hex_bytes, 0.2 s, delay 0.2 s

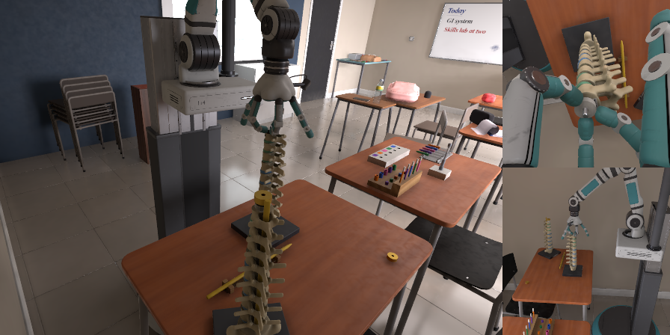R 65 257 739, 0 100 0, -41 0 -91, 21, tips 0 -19 133, 98 -31 142, 10 15 133, -11 15 133, -93 -30 143. Base. Camera 574, 2 44 90, 100 -5 0

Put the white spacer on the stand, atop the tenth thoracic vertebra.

800800800800800800CFF8007CC7FF80C7F67F381E8317FF7E182E8017DA7F37E7800800800
